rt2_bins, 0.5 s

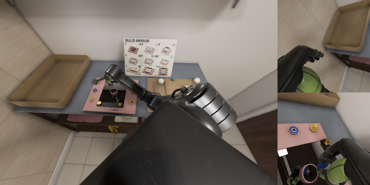R 524 -204 95, -1 0 -100, 99 -16 -1, 6, tips 15 36 124, 23 57 125, 6 58 125, -10 43 56, -22 42 51. L 442 274 450, 0 0 -100, -100 0 0, 96, tips 15 12 123, 21 -106 124, 4 -106 125, -13 -107 122, -28 -104 102. Base. Head -44 55. Camera 75 -49 620, 41 -40 -82, -69 -72 0

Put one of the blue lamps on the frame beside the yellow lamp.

0 196 190 120 127 127 130 255 128 128 128 128 128 128 128 128 128 128 128 128 128 128 128 128 128 128 128 128 128 0 128 128 128 128 128 128 128 128 128 128 128 128 128 128 128 128 128 128 128 128
